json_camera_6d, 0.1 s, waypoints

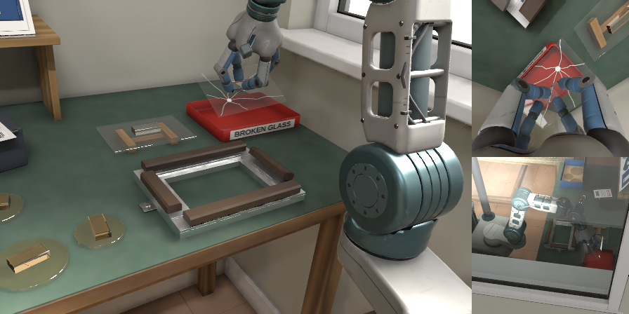R 16 -160 902, -19 66 72, -48 -71 52, 10, tips 0 -12 151, 34 0 158, 0 18 154, -34 0 158. Camera 1203, 8 -88 -47
{"arm": {"position": [0.016, -0.160, 0.902], "rotation": [-0.854, 0.249, -0.457, -0.483, -0.707, 0.517], "gripper": 0.010, "thumb": [0.000, -0.012, 0.151], "index": [0.034, 0.000, 0.158], "middle": [0.000, 0.018, 0.154], "ring": [-0.034, 0.000, 0.158]}}

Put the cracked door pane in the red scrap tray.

{"arm": {"position": [0.021, -0.163, 0.957], "rotation": [-0.856, 0.260, -0.446, -0.481, -0.715, 0.507], "gripper": 0.000, "thumb": [0.000, -0.008, 0.149], "index": [0.001, 0.000, 0.142], "middle": [0.000, -0.003, 0.142], "ring": [-0.001, 0.000, 0.142]}}
